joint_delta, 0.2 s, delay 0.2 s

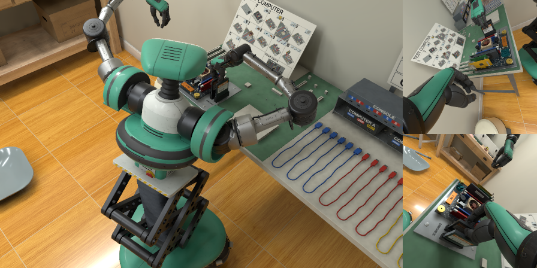R joints 128 47 -91 122 108 -55 1, 428 5 951, 3 4 -100, 27 96 4, 4, tips 14 36 124, 21 55 125, 5 55 125, -10 43 56, -22 42 51. L joints -32 117 62 64 138 -95 -70, 543 403 1023, 0 1 -100, -26 97 1, 6, tips 15 -37 125, 23 -57 126, 6 -57 125, -10 -40 66, -21 -39 60. Torso joints 126. Base. Camera -630 -651 1964, 55 39 -74, 57 -82 -1

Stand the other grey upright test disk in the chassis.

R501494505492505495500509t500495499i499505500m500503500r500500500l501499501 L500500500500500500500501t500500500m500499501r500500500l500500500 B500500500
